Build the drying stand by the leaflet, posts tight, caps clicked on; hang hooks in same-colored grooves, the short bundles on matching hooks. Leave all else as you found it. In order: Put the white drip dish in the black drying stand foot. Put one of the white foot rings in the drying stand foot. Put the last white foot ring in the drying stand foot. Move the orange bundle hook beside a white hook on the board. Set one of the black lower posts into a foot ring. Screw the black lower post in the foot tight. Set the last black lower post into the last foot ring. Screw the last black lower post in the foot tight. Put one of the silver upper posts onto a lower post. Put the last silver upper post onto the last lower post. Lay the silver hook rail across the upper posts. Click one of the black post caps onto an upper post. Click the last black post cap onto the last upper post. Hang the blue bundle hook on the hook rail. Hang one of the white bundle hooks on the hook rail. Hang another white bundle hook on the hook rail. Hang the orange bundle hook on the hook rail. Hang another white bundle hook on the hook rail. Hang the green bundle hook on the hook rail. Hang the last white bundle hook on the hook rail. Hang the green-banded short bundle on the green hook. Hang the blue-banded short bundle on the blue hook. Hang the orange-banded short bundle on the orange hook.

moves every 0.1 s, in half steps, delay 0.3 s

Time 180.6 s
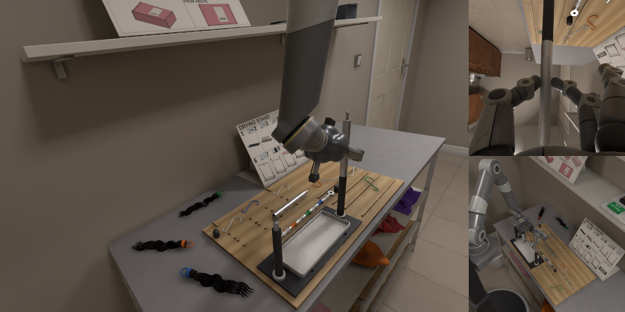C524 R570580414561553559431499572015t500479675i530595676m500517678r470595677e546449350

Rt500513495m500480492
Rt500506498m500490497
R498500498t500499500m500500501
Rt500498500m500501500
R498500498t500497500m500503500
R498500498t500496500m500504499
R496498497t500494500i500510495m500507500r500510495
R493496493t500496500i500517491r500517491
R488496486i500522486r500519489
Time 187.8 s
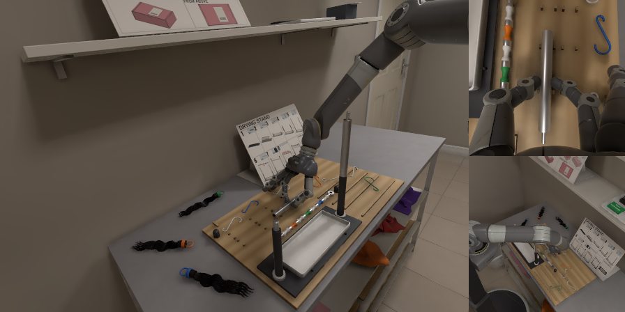C524 R537635441459584465434499575015t500479676i530604672m500517678r470617663e618500434

R494450483509498495500t500511496i500498501m500484493r500492505
R484446466520496488500t500512496i500498501m500482493r500492505
R480444451528494484500t500514495m500480491r500492505
R478450449528494484500t500515494m500478490r500492505e416392451
R482460453526494485500r500493504e417412445
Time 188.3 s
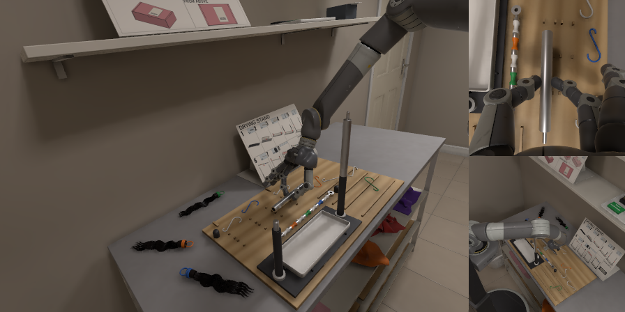C524 R535622435465590474432495573015t500479676i530598675m500517678r470605671e614483431

R483464457524494485500i500499500e408420435
R481464457524494485500r500498501e400422420
R481466457522494485500e399432410
R485468462520494486500i500498501e407444407
R486470466520496486500e416452404
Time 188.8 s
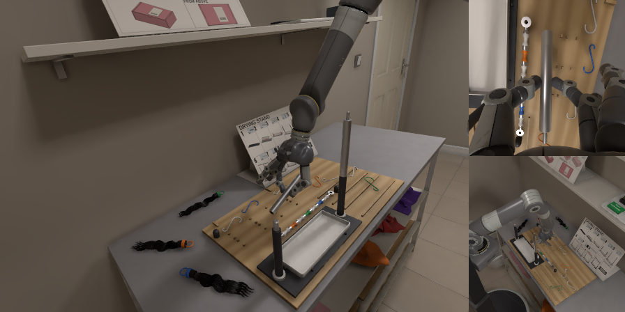C524 R530612424477597493428487568015t500479676i530597676m500517678r470597676e590457415

R486470466520496486500
R487472464518496486500
R485470464518496486500e437472395
R485468464520496486500e446476392
R485466462520496484500e454480393
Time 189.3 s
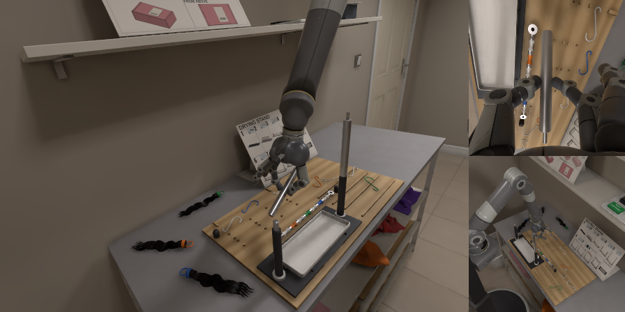C524 R527604414488599510423484562015t500479676i530595677m500517678r470597676e568444388

R485466458520496484500e463484398
R485466458520496484500e474486408
R482460451522494483500e483488415
R476446436529494478500e488488410
R472434422536494472500e489492400
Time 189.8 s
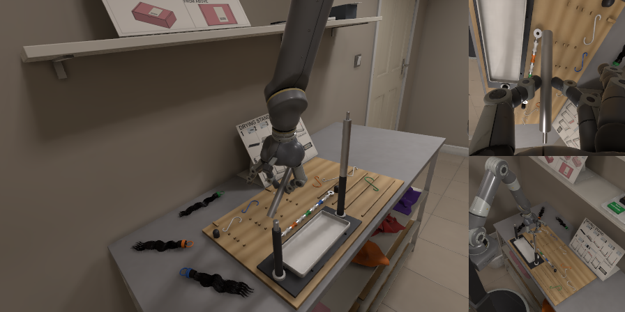C524 R523595403499596527419484556015t500479676i530595677m500517678r470597676e558438362

R470428407538492469500
R469428399539492467500
R471430397539494465500
R475436396539494463500
R480448405535496466500
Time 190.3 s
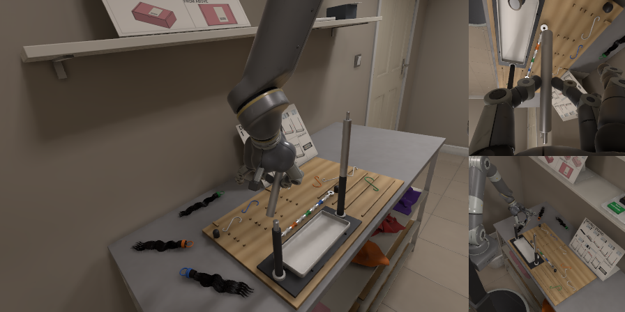C524 R516576382518581556412488546015t500479676i530595677m500517678r470597676e555436335

R484460421530498474500
R492486455518498482500
R498510482509500489500
R501512496
Rt500510497i500499500m500483493r500499500
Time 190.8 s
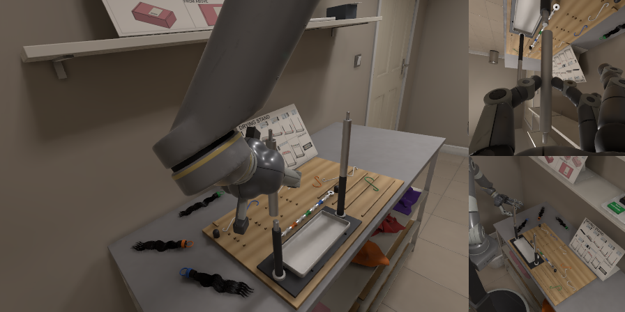C524 R511563360533557576409499540015t500479676i530595677m500517678r470597676e550447314

Rt500506498m500489495
Rr500499500
R500502502m500489496r500498500
R502504502500500502500m500488496
R504506501501502504500
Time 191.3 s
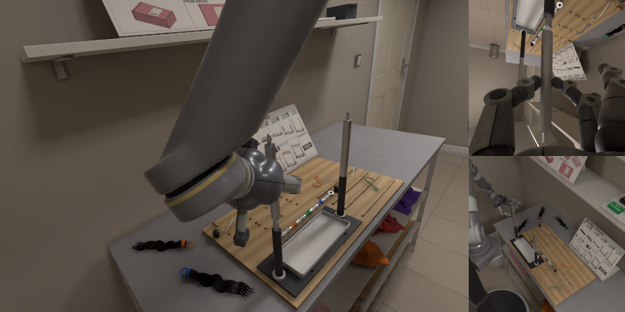C524 R511565359534554577409500541016t500479676i530594677m500518678r470596676e548449312

R504508501
R500510500
R500510500
R500510500
R500510500
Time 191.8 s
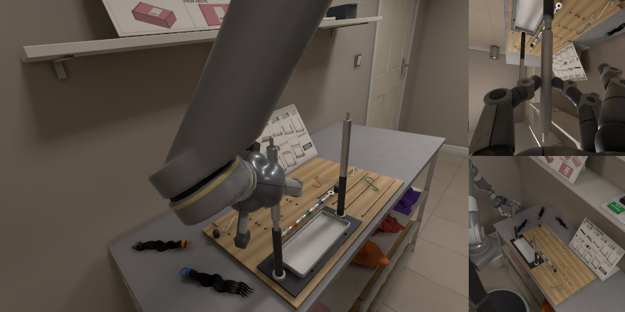C524 R512567360534555577409498542016t500479676i530594677m500518678r470594676e548450312

R500510500t500507498i500501500m500487495
R500510500t500509497m500485494
R500510500t500510497m500482493
R502508500500500502500t500512496m500480492
R502508500t500513495m500479490
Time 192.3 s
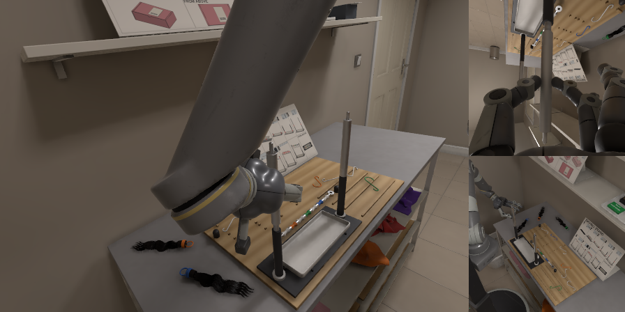C524 R512570360534555577409498542015t500479676i530595677m500517678r470594676e546452312

R500510500t500515494m500477489
R500510500
R500510500m500477490
R500510500
R500510500
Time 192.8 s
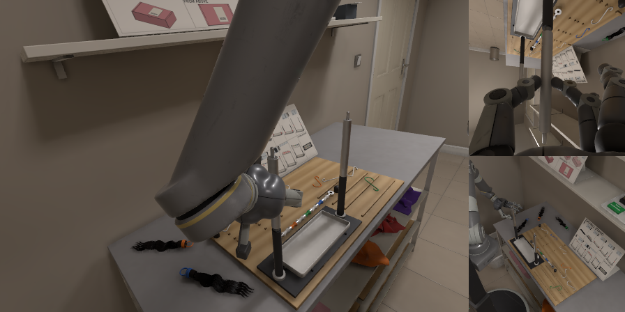C524 R512573360534555577409498542015t500479676i530595677m500517678r470594676e545454312

R500508500
R502504500
R502502500
hold
hold
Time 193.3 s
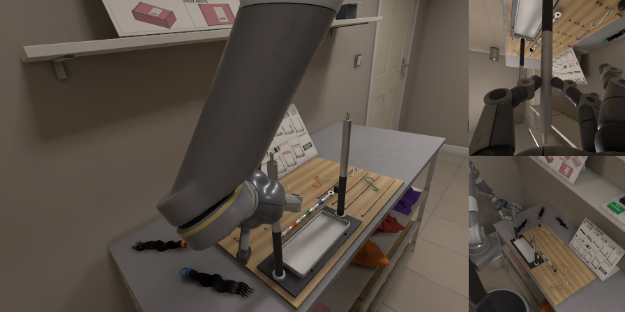C524 R512575360534555577409497542014t500479676i530595677m500517678r470594676e544455311

R500502500t500507498m500488496
R500502498t500499500m500499500
R500502498t500498500m500501500
R500502498t500497500m500502500
R498500498t500497500m500503500
R499498496t500493500i500509496m500508500r500509496
R497498490t500495500i500517491r500516492
R492496483i500521487r500521488
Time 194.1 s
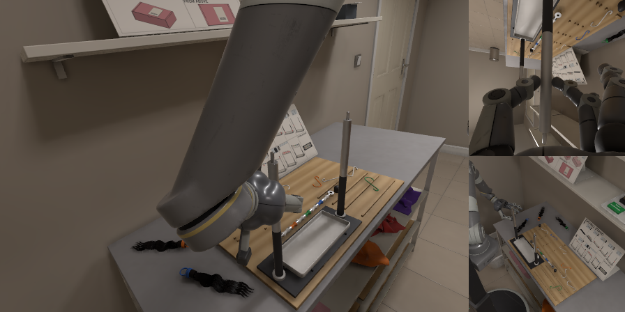C524 R512575359534555577409498542019t500476676i530595677m500519678r470594676e544456311

R488492472i500517488r500519487
R486492466i500513489r500514490
R486492468i500509493r500510493
R487492474i500506495
R494496487r500502498
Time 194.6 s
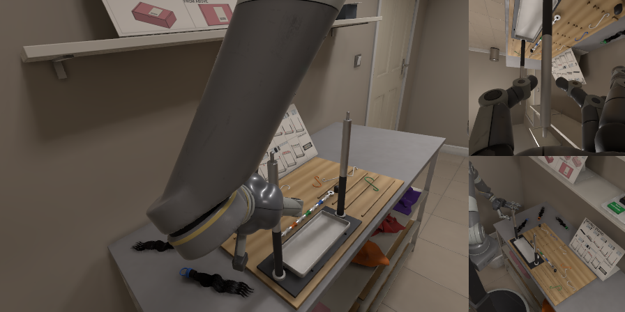C524 R509573353533555577409498542032t500471676i530618662m500527678r470619662e545456309

hold
R500500500r500502498
R500500500r500505496
hold
Rt500491503m500509502
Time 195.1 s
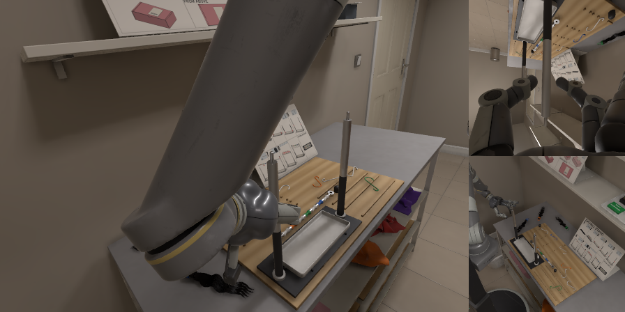C524 R507573349534555577409498542032t500471676i530624657m500527678r470621660e545457307

Rt500472506m500530505r500501499
Rt500449503m500545503
Rt500447498m500553497r500499501
Rt500459494m500538494
Rt500478494m500521495
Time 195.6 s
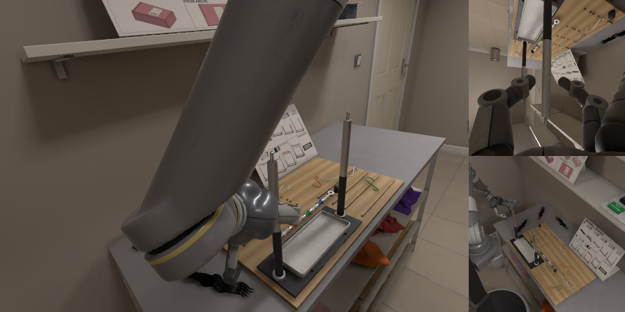C524 R507573349534555577409498542081t500448682i530624657m500552684r470626656e545457307

hold
Rt500495498
R501498504498500500500t500501499m500496500
R508486519491502507500t500510499m500488500
R515470538484506516500t500511500m500488500
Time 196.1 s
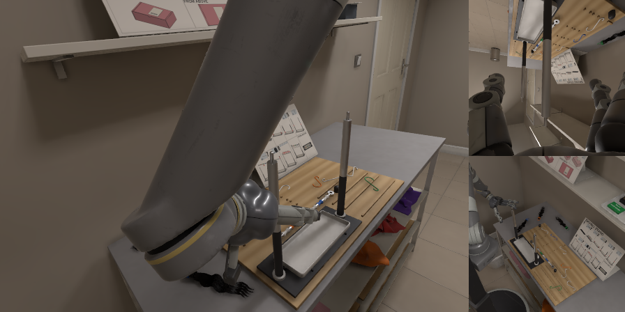C524 R507573349534555577409498542152t500409676i530624657m500590678r470625657e545457307

R524456560477508523500t500511500m500489500
R531450573470510528500t500508500m500489500
R534452579464512530500t500507500m500489500
R535458583462514531500t500506500m500489500
R539476588458516531500t500506499m500489499e591428578
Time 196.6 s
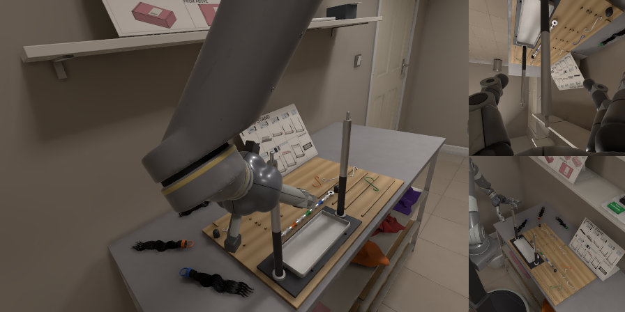C524 R511566359528569567412492546131t500421676i530624657m500575678r470625657e555438322

R545500589456518530500t500507499m500489499e576450566
R543520586456520530500t500508499m500488500e552470561
R538536582460518527500t500509500m500487501e524490560
R534548577467514522500t500509500m500494500e503506567
R535564575472512516500t500509500m500495500e480522572
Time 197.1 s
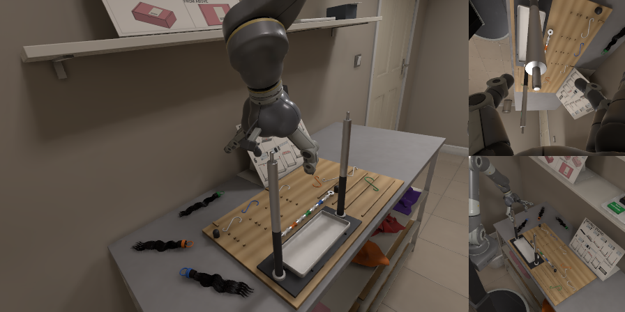C524 R523562384510596527425489565101t500432676i530624657m500556678r470625657e577421343

R535578575478510511500t500509500m500497500e460538575
R531592573487506508500t500510500e453552583
R527600568t500510500e456560589
R526604564t500501500m500495500e462566592
R526604560t500501500m500499500e471572595
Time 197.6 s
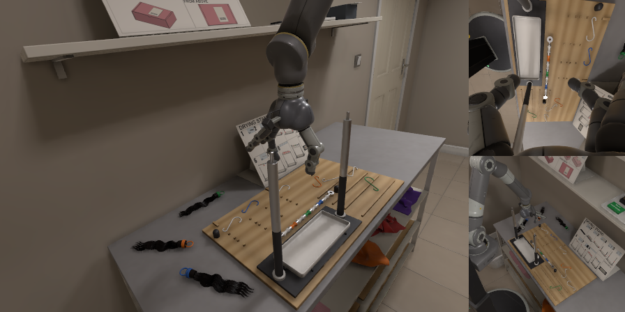C524 R531578402498600505433495574082t500442676i530624657m500548678r470625657e570428362

R524604562t500502500m500497500
R524602562t500508499i500497503m500491498r500496504
R521592553t500504500i500500499m500502500r500499500
R517578543i500501499r500501499
R511560526i500502498r500502498
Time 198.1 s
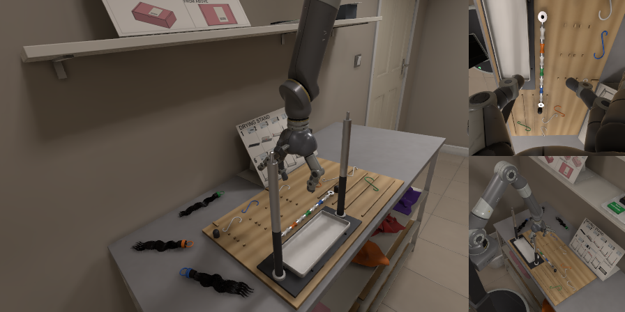C524 R539608422497600504433496574070t500449676i530624658m500543678r470624657e563448387

R505544509
R500526500
hold
R500502498
hold
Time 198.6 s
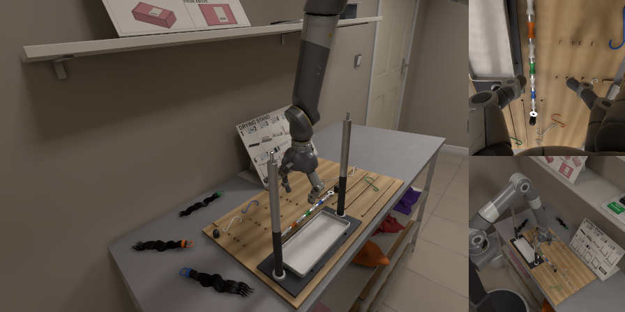C524 R542623429497600503433495574072t500451676i530625657m500546678r470624657e562461398

hold
R500514500
R500534500
R498540502
R498534502
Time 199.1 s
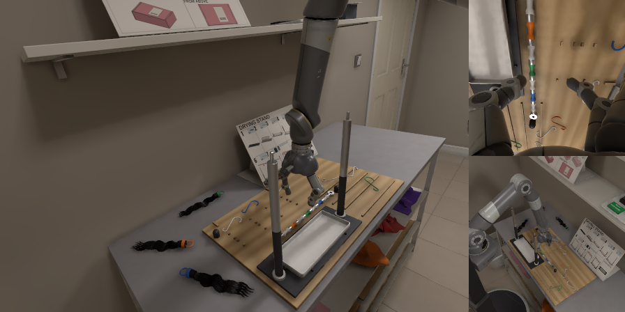C524 R542624429497600504433495574072t500451676i530625657m500547678r470624657e562462399

R500528500
R500524500
R497518504
R493512505500498500500
R489506509
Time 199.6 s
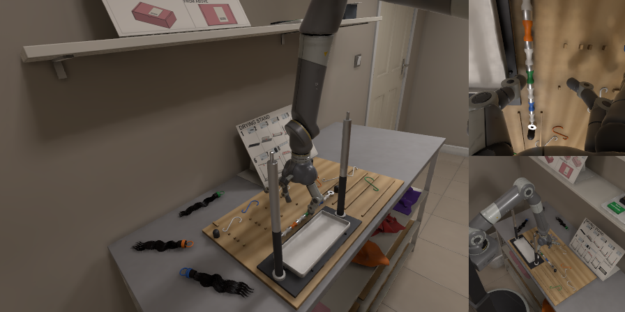C524 R541634429497600504433495574072t500451676i530625657m500547678r470624657e560470402

R486504512
R486504516
R485502518
R488498515
R490494513t500502500
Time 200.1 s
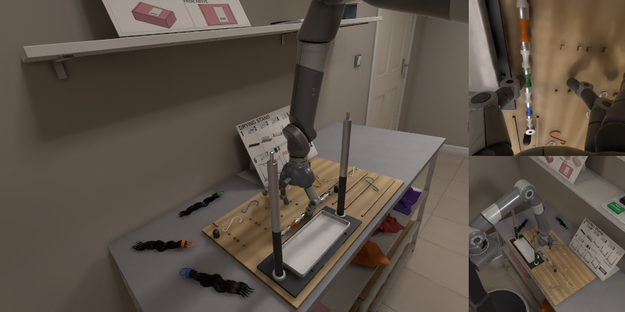C524 R539635431497600503432496574073t500450676i530625657m500547678r470624657e558473402

R495486505
R500478500t500502500
R502482498t500501500
hold
hold
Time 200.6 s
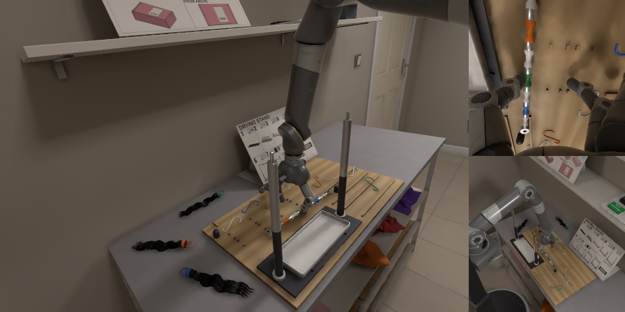C524 R536633434497600504432495574072t500451676i530625657m500547678r470624657e558471401

hold
hold
R508484485496510497500t500505492m500494491
R518472474493518495500t500509487m500488482
R524482471495514495500t500511483m500489483
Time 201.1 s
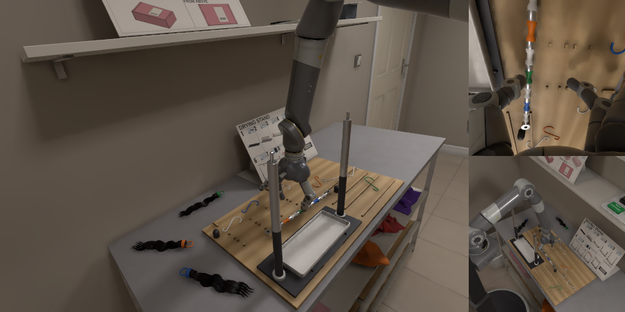C524 R537632434497600504432495574072t500452676i530625657m500547678r470624657e559471401

R525500475499508496500t500510487m500490490
R518506486t500507492m500490497
Rt500504497m500488500
Rt500503500m500494500
Rt500503501m500495500
